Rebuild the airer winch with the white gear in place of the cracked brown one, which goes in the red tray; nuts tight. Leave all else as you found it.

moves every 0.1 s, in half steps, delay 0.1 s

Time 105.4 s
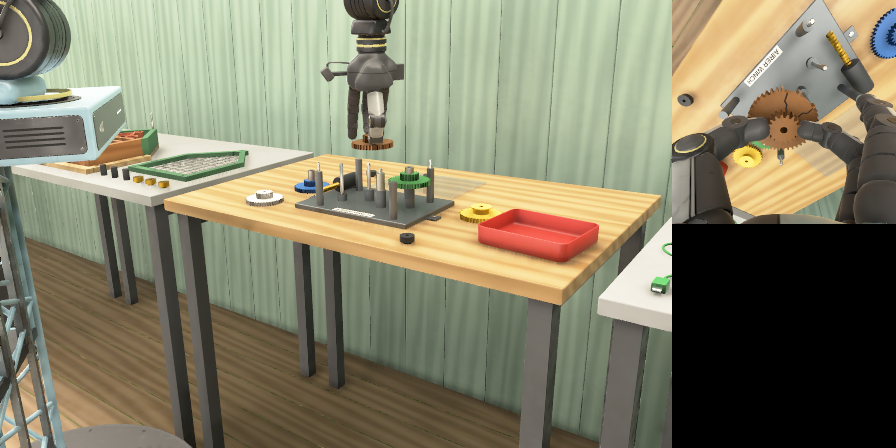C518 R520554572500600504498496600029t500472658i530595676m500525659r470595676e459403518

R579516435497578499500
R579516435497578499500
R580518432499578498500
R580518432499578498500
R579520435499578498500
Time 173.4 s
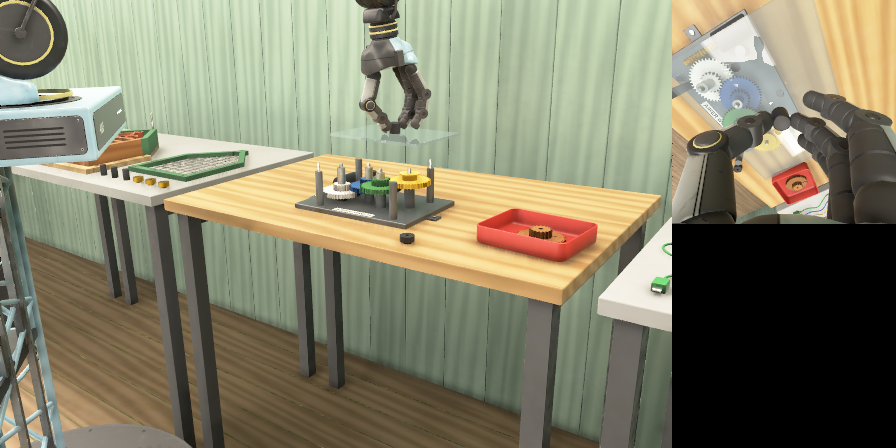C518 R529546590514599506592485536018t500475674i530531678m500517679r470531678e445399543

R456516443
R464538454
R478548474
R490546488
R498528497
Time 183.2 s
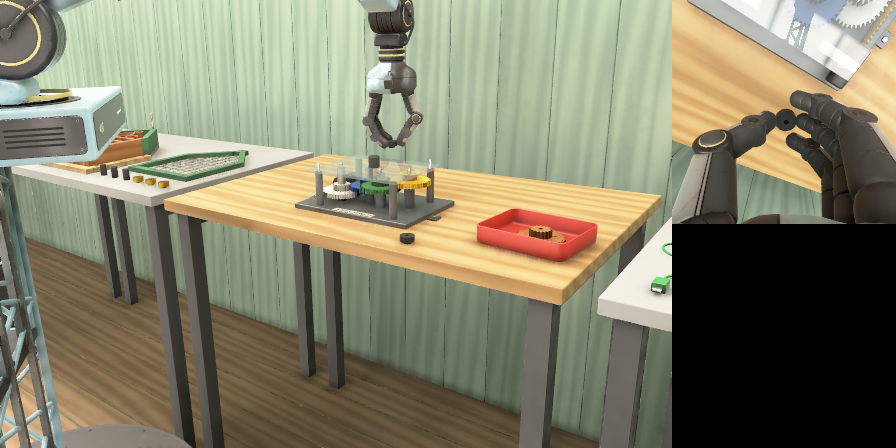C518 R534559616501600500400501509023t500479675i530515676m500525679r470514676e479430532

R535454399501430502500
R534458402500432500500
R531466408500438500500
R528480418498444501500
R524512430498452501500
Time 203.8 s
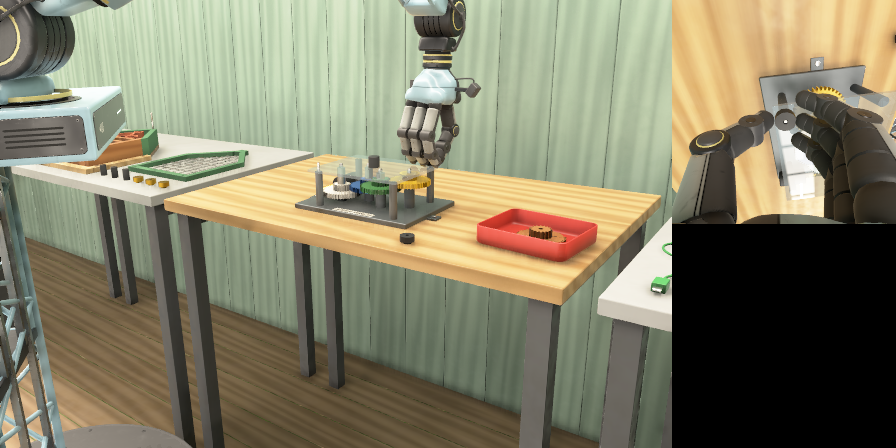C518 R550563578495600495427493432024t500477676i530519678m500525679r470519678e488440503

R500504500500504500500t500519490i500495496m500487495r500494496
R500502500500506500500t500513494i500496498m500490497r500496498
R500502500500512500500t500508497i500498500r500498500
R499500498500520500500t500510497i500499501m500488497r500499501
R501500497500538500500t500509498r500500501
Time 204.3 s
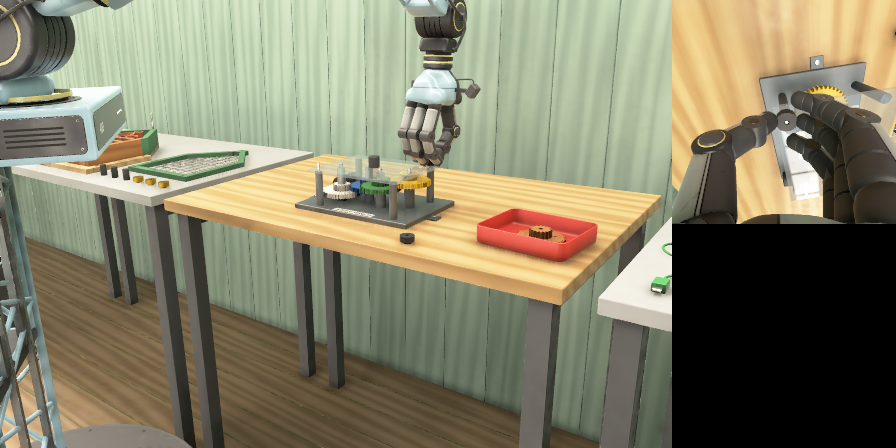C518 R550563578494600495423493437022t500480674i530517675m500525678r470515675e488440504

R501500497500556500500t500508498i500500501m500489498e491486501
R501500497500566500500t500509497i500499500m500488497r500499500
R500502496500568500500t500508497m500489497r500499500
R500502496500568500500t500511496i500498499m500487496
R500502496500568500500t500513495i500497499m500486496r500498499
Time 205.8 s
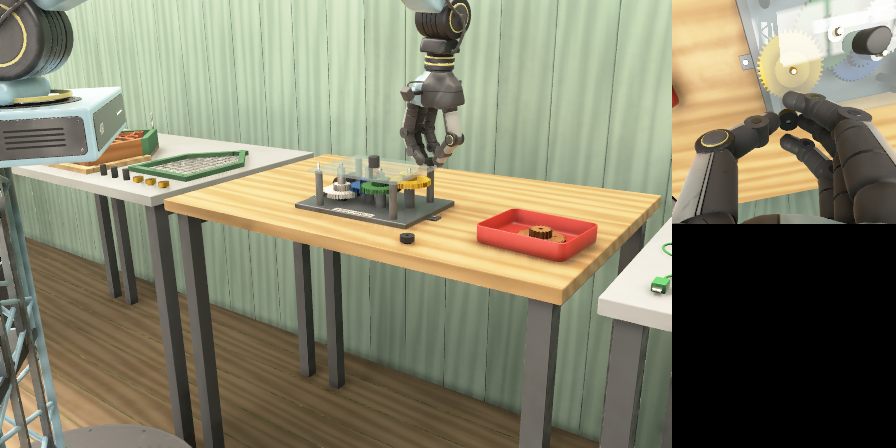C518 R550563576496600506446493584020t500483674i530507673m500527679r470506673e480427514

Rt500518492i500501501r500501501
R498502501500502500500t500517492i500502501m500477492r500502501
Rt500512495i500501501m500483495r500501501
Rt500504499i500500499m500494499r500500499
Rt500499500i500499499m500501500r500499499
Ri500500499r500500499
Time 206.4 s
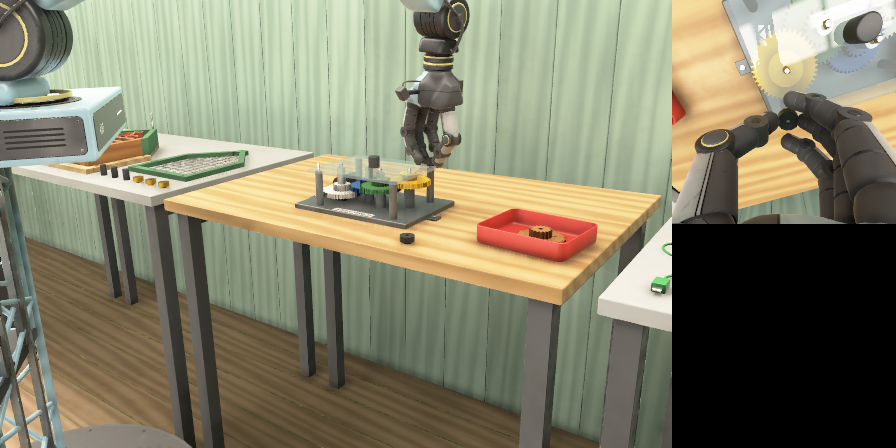C518 R550563576496600506449493585023t500481675i530507673m500527680r470507673e480427514

R498502501500500500500i500501500r500501500
Rt500500499i500502500m500501499r500502500
Rt500498500i500504501m500503500r500504501
Rt500493499i500511502m500506499r500512502
R497500499t500487500i500517504m500507499r500518504
R500486500496500498500t500488501i500517504m500504499r500517504
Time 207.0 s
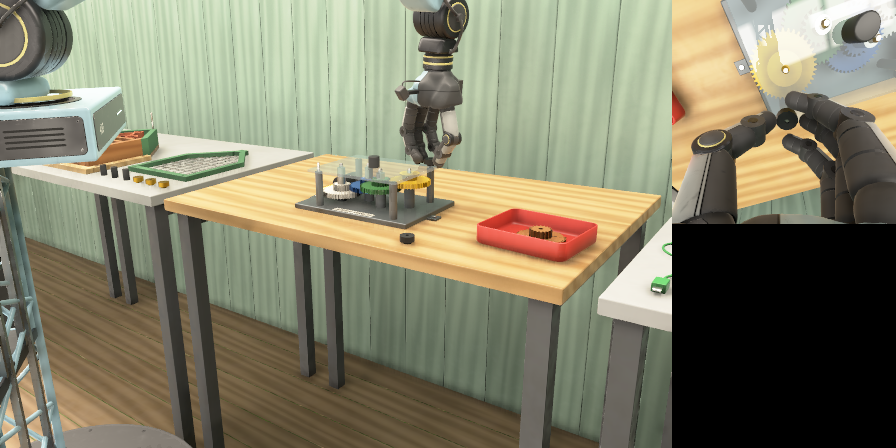C518 R550563576496600506449493586032t500476675i530514674m500532679r470514674e480427514

R499468498492498495500t500493501i500512503m500500499r500512503
R497448495492498495500i500507502m500498500r500507502
R492438484492496495500m500497500
R488446463495492496500i500502500m500497500r500502500
R480464444497488499500
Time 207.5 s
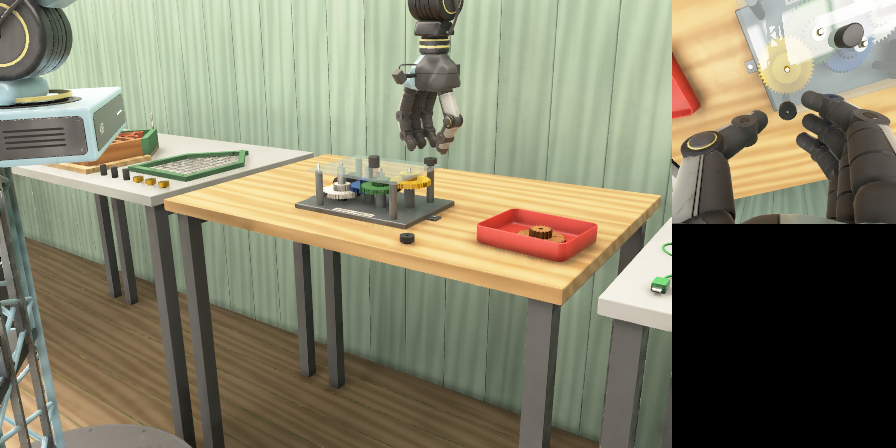C518 R549552574500600501447500585042t500467676i530529678m500532678r470529678e473417514

R475494428500486500500i500501500r500501500
R473520417500484500500
R469536411500482500500
R467542405498480501500
R467542400498480501500
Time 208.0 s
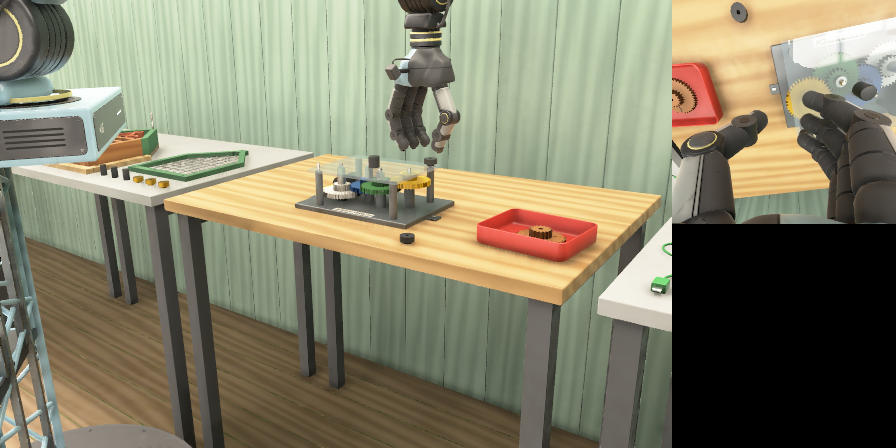C518 R543553557501600500437500577041t500467676i530530678m500531678r470530678e469412504

R465542401501480502500
R466542403501480502500e491496430
R467544405500480500500
R472548416500482500500
R474550431500486500500
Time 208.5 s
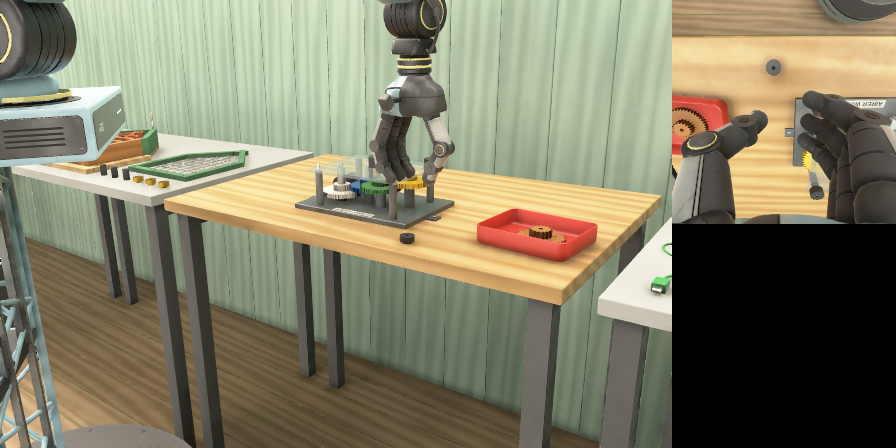C518 R534563532500600500424500565040t500467676i530530678m500531678r470530678e467412488

R484558453498490501500
R493564474
R497562495
R499550498
R499528498
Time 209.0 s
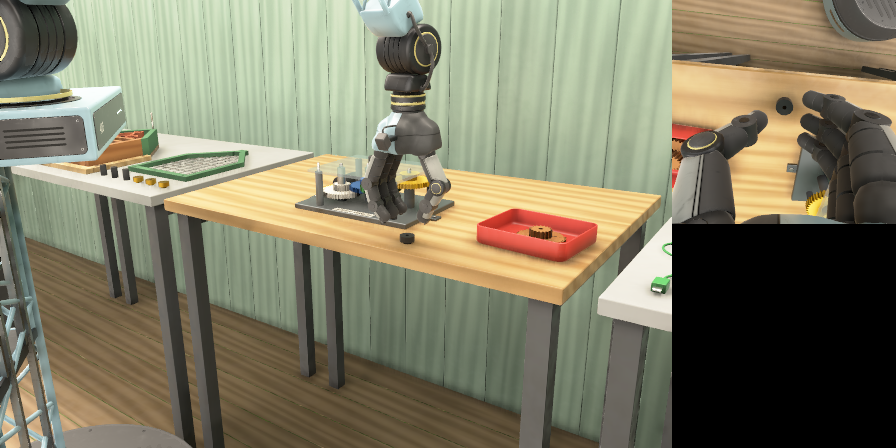C518 R530579521500600500419500559040t500467676i530530678m500531678r470530678e473419484

R500512500
hold
hold
R500514500
R500526500
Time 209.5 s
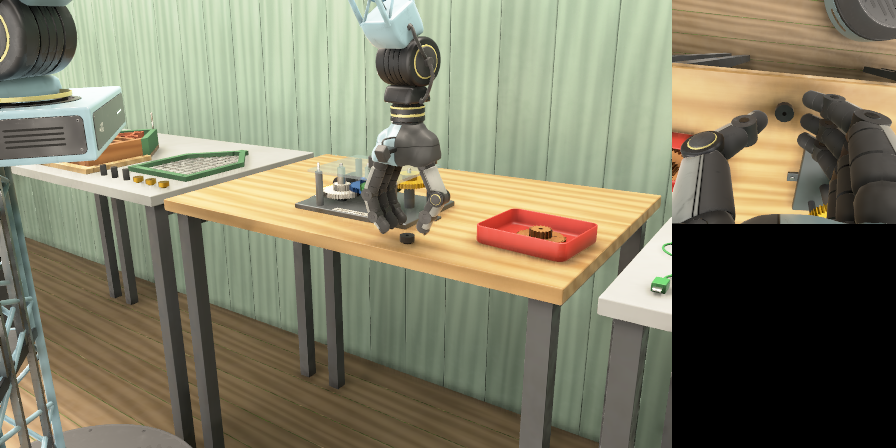C518 R531581521500600500419500559040t500467676i530530678m500531678r470530678e474420484

R500530500
R502524499
R500514500
hold
hold
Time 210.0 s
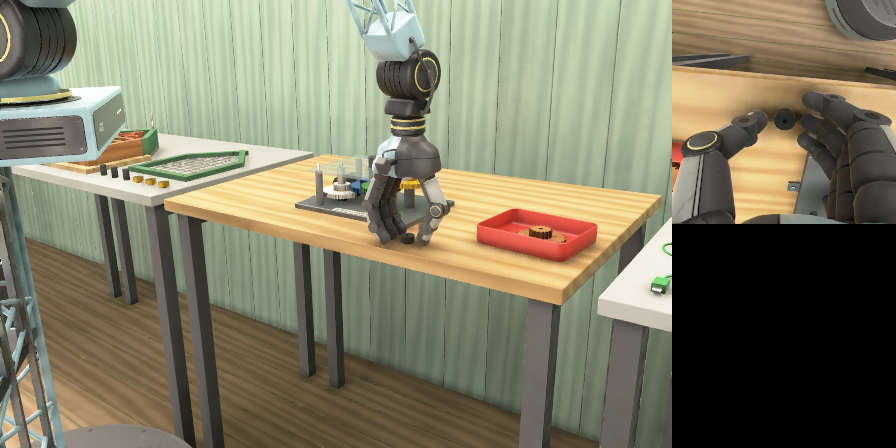C518 R531586521500600500419500559040t500467676i530530678m500531678r470530678e476423485

hold
Rt500503500i500497500m500496500r500496500
R499502498t500506500i500493500m500493500r500493500
Rt500510500i500490500m500490500r500490500
Rt500510500i500494500m500490500r500495500
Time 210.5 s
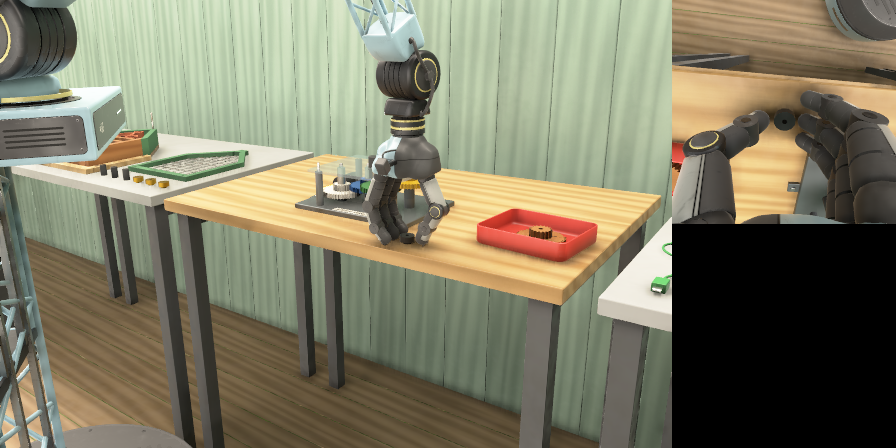C518 R530586521500600500419500559030t500472676i530525678m500525678r470524678e476423485

Rt500504500i500495500m500495500r500495500
Rt500499500i500499500m500499500r500499500
R500502500t500503498i500498499m500497498r500497499
Rt500508497i500497499m500495498r500496499
Rt500512496i500495498m500494498r500495498
Rt500510497
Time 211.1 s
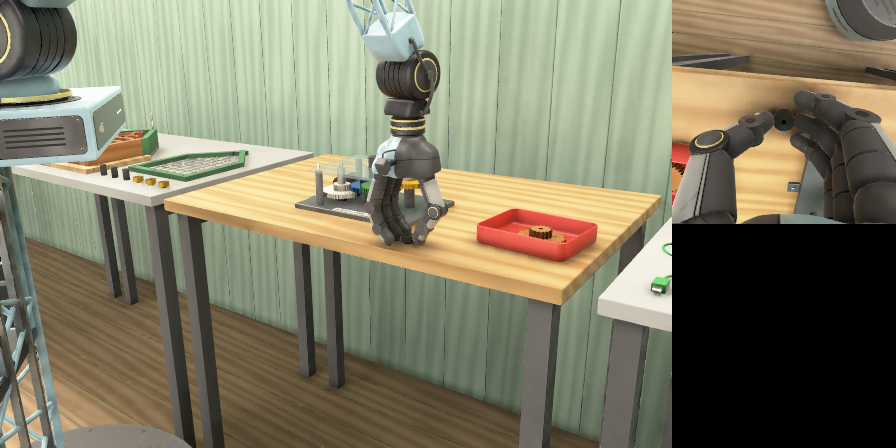C518 R531586521500600500419500559022t500477675i530519677m500522678r470519678e476423485

R500498500m500491498r500497499
R500496500i500498500m500489497
R500494500r500498500
R500492500m500488496
R500486500i500499500
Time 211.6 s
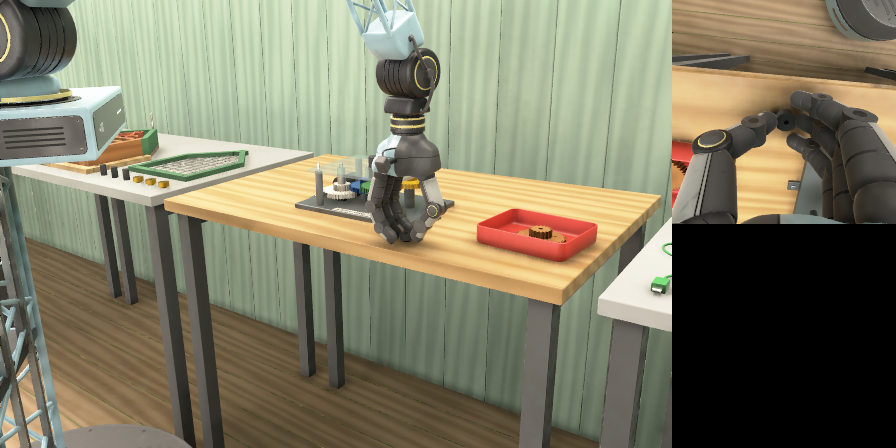C518 R531585521500600500419500559021t500480674i530515676m500524679r470515676e475422485

R498480501
R498472504500498500500
R495464508
R491450513500498500500
R488440518500496500500
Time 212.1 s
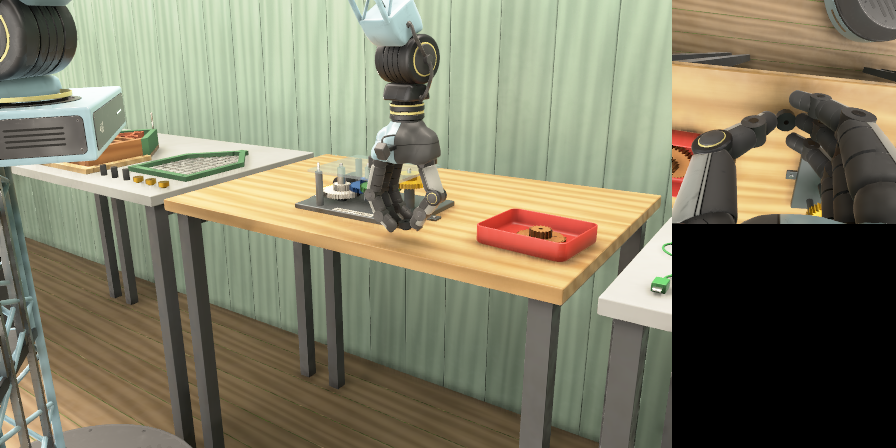C518 R530578522500600500419500558021t500480674i530514676m500524679r470514676e471416484

R482436528500494500500
R474444538501492502500
R464454554501490502500
R457464566500486500500
R448468578500484500500
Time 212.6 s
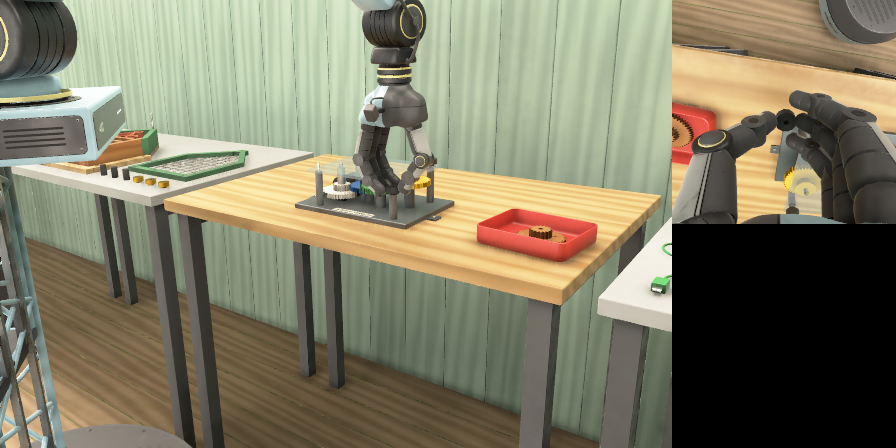C518 R523563531500600500415500552021t500480674i530514676m500524679r470514676e462407488

R445470585500484500500
R444468586501484502500
R444468586501482502500
R442470587501482502500
R442470587500482500500t500506499m500487496r500499500
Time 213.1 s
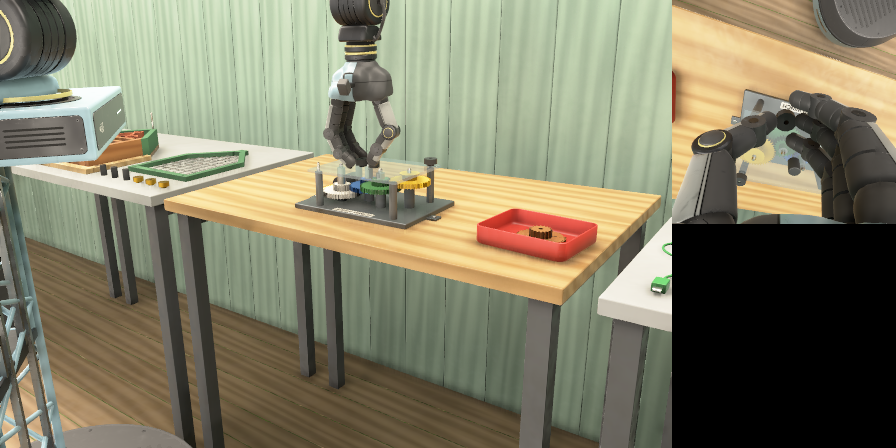C518 R509555553500600500408500539021t500480674i530514676m500524679r470514676e456400498

R442470587500482500500
R444472583500484500500
R452480576501484502500t500508498i500499500m500487496
R456494569501486502500
R463520557501488502500
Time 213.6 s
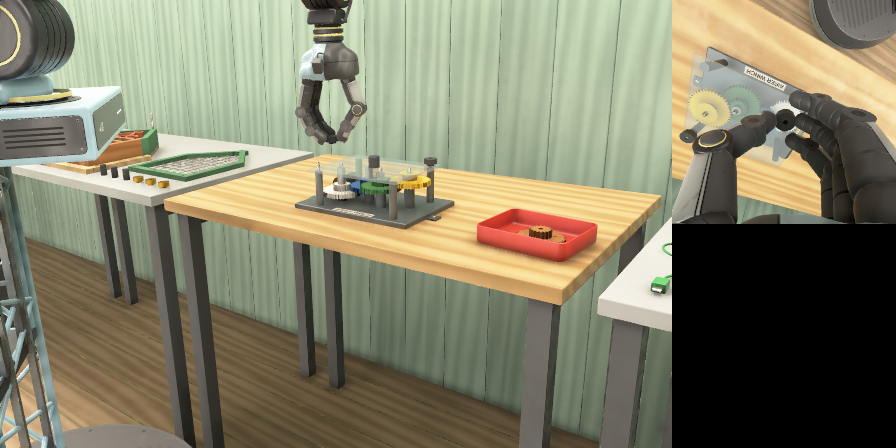C518 R495548574501600500403501525021t500479675i530514676m500523679r470513676e451396508

R470542546500492500500
R482552528
R493546512500498500500
R497528499t500507498
hold
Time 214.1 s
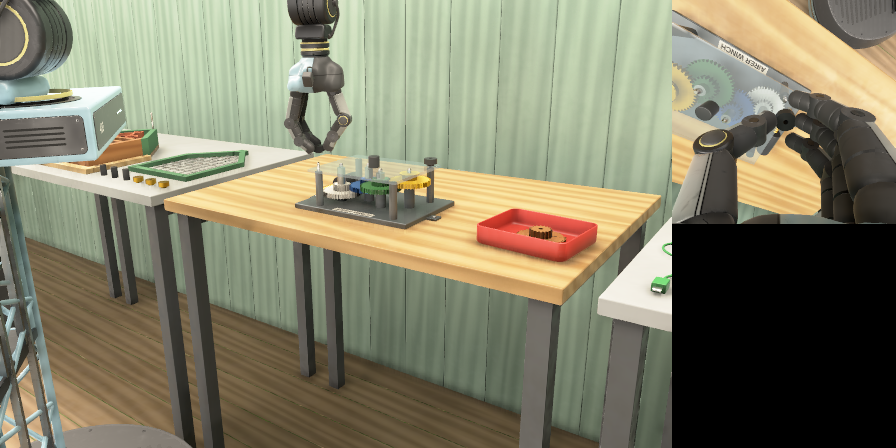C518 R490557582500600499402500520021t500479675i530514676m500523679r470513676e457401516

R500502500
Rt500506498
Rm500488496
R500504496
R497506492
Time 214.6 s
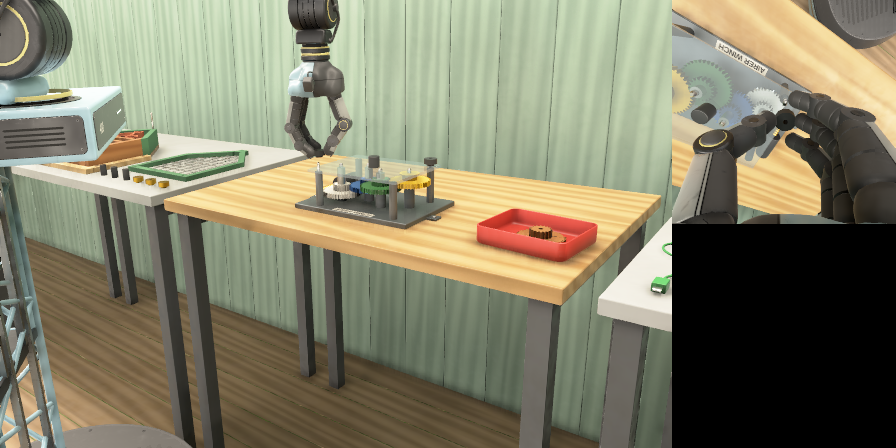C518 R490557582500600500402500519021t500479676i530514676m500523679r470513676e457401516

R497506488
R499506487
R500506488
R501508490
R500510493
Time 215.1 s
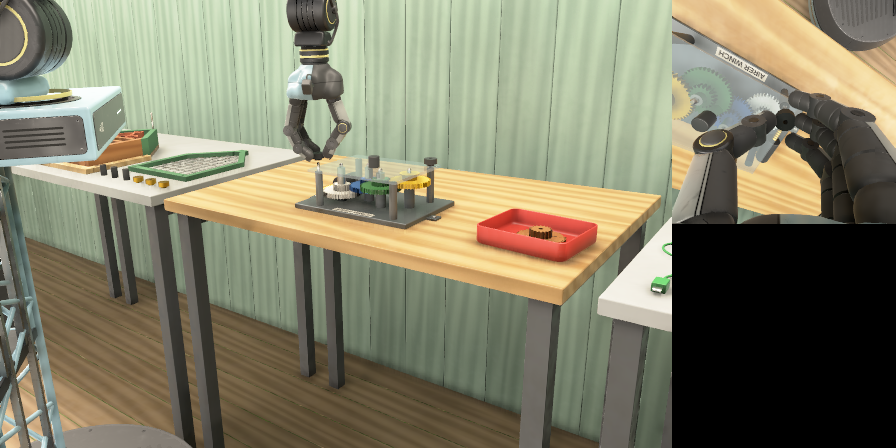C518 R490559579500600500402500519021t500479676i530514676m500523679r470513676e457401515

R500512496
R499514498
R500514500
R500514500
R500514500
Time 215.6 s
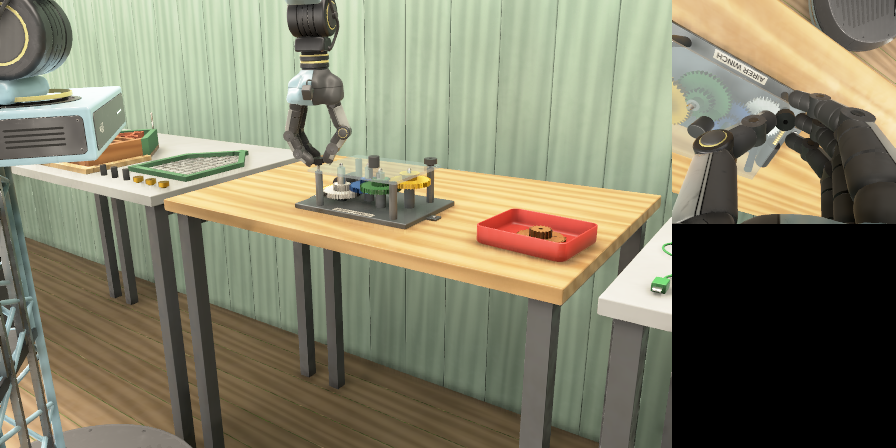C518 R490562579500600500402500520021t500479676i530514676m500523679r470513676e458402515

hold
R500506500
R500502500
hold
hold
hold
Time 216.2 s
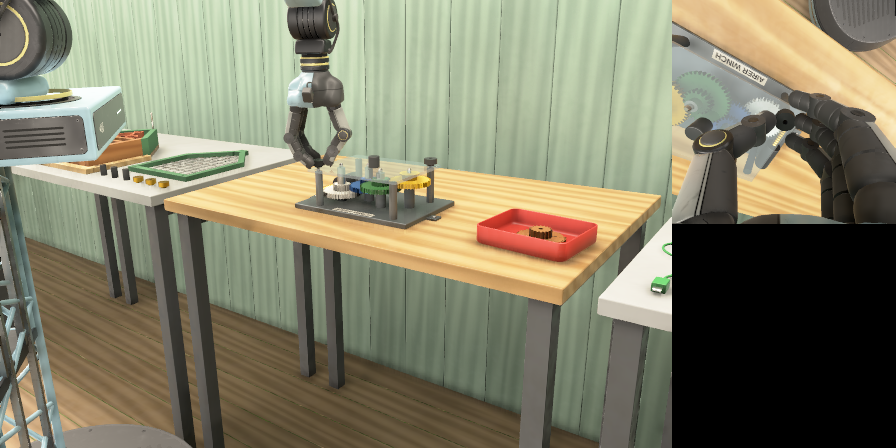C518 R490562579500600500402500519021t500478676i530514676m500522678r470513676e459403516

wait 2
R500504500500516500500
R500504500500536500500
R500502500500566500500
R498504501500590500500
R498504501500606500500
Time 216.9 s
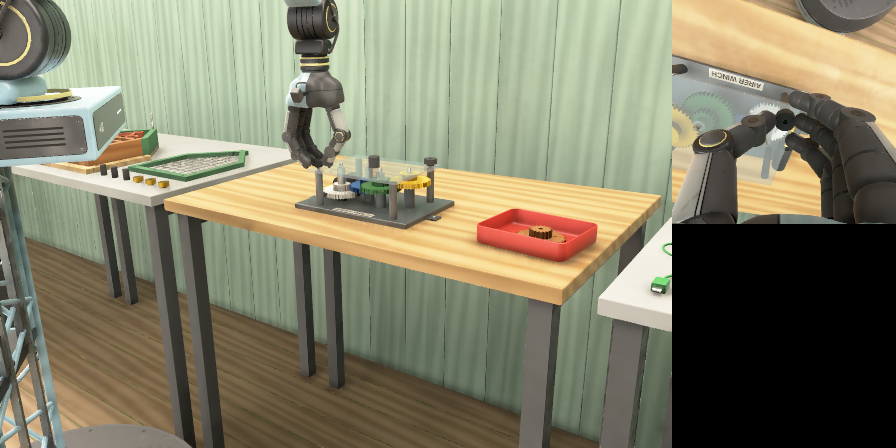C518 R490562579500600500418500558021t500478676i530514676m500522678r470513676e455401521

R500504500500612500500
R499504498500614500500t500508497
R500504500499614498500
R500504500499612498500
R500504500500608500500t500509497i500499500m500488496r500499500
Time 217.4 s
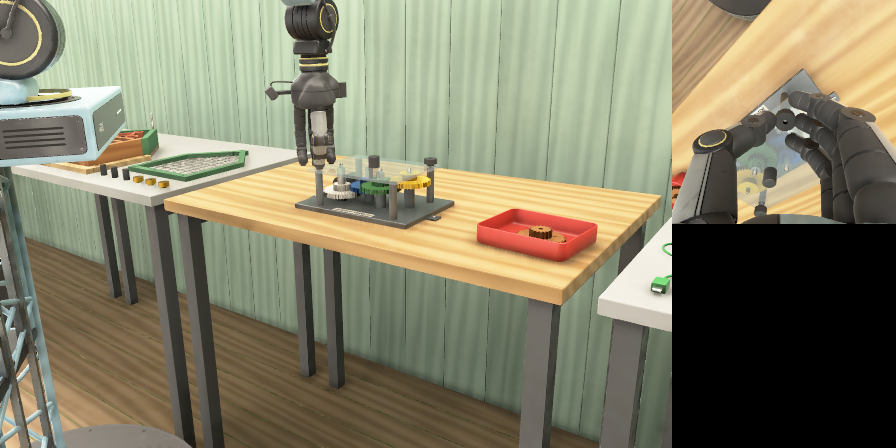C518 R489562579501600500504500600021t500478676i530514676m500522678r470513676e447397533

R500502500500572500500
R502502499498530501500
hold
R502504499500500500500
hold
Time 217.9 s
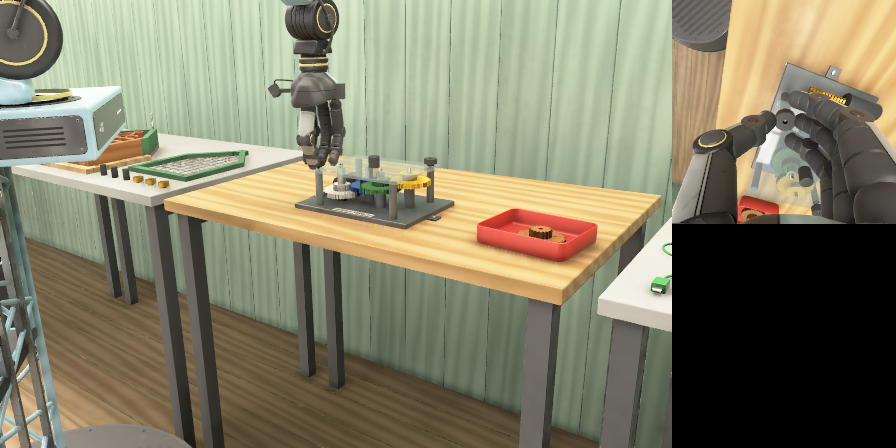C518 R489562579500600500536500593021t500478676i530513676m500522678r470512676e445397536

hold
Rt500506498m500491497
Rt500502499m500496499
Rt500499500m500501500
R502502499500500500500i500501500r500501500
R501498497506500498500t500499500i500502500m500501500r500502500
R499492498513498494500t500499500m500501500
R501492502511498495500t500498500i500504500m500503500r500504500
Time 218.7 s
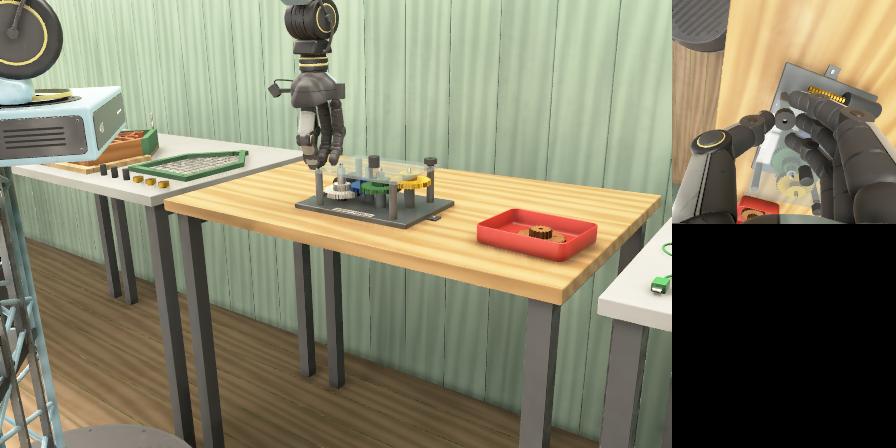C518 R489562579501600503537497593025t500476676i530514676m500524678r470513676e444395533

R499498510t500494500i500509501m500506500r500509501
R494504520i500511501m500505500r500512501
R487504528i500510502m500502500
R485502531t500498500i500506501m500499500r500506501
R490504533r500503501
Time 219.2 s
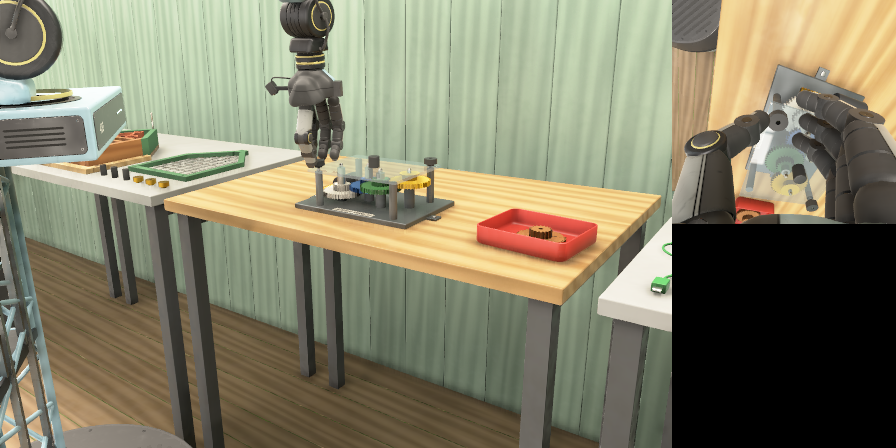C518 R488561583503600506536493593038t500468676i530525678m500529678r470525677e443395535

R499504532t500502499
R508504531i500501500
R520504528t500505499r500501500
R528504522t500507499
R538502511t500508499
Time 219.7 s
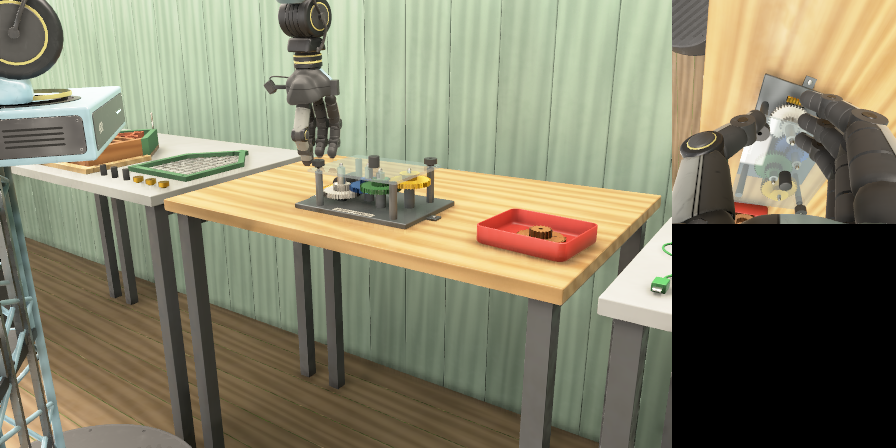C518 R488561590502600506537494593039t500466676i530527678m500528678r470527678e444397539

R542504499t500506499
R539504487
R528502480t500499500
R519502474t500497501
R511504469t500496501
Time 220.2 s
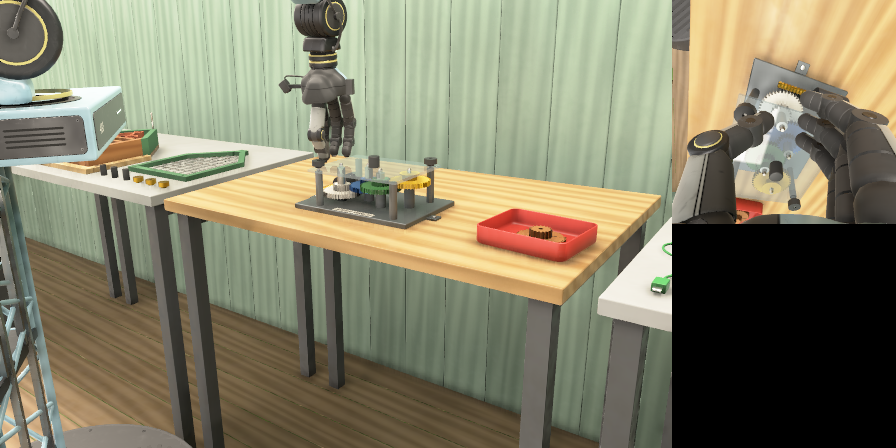C518 R496561589502600506536493593029t500476674i530527678m500528678r470528678e448399537

R500504467t500494502
R489502469t500492502
R478504474t500490503
R470506479t500489503
R464508488t500488503
